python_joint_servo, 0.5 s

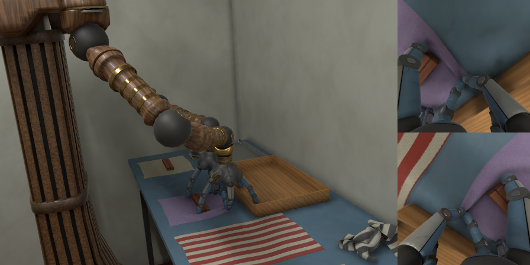R joints 64 59 -120 106 50 -74 -33, 520 -251 19, 0 0 -100, 0 100 0, 0, tips 0 -8 180, 118 0 176, 0 10 180, -117 0 176. L joints 21 40 -93 91 40 -89 -18, 516 -82 20, 0 0 -100, 0 100 0, 0, tips 0 9 180, 116 0 176, 0 -9 181, -118 0 176. Torso joints 513. Base. Camera 98 -1669 725, 22 94 -26, 97 -25 -8
right.servo_j([1.112, 1.029, -2.101, 1.853, 0.873, -1.294, -0.580])
right.gripper.move(0.000)
right.move_thumb(0.000, -0.008, 0.180)
right.move_index(0.118, 0.000, 0.176)
right.move_middle(0.000, 0.010, 0.180)
right.move_ring(-0.117, 0.000, 0.176)
left.servo_j([0.363, 0.694, -1.622, 1.584, 0.693, -1.546, -0.317])
left.gripper.move(0.000)
left.move_thumb(0.000, 0.009, 0.180)
left.move_index(0.116, 0.000, 0.176)
left.move_middle(0.000, -0.009, 0.181)
left.move_ring(-0.118, 0.000, 0.176)
torso.move(0.513)
base.move(0.000, 0.000, 0.000)

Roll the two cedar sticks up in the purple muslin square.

right.servo_j([1.118, 1.036, -2.099, 1.876, 0.876, -1.305, -0.570])
right.move_thumb(0.000, 0.016, 0.164)
right.move_index(0.116, 0.000, 0.176)
right.move_middle(0.000, -0.022, 0.157)
right.move_ring(-0.116, 0.000, 0.177)
left.servo_j([0.367, 0.696, -1.620, 1.603, 0.694, -1.563, -0.309])
left.move_thumb(0.000, -0.014, 0.164)
left.move_index(0.115, 0.000, 0.177)
left.move_middle(0.000, 0.024, 0.156)
left.move_ring(-0.116, 0.000, 0.177)
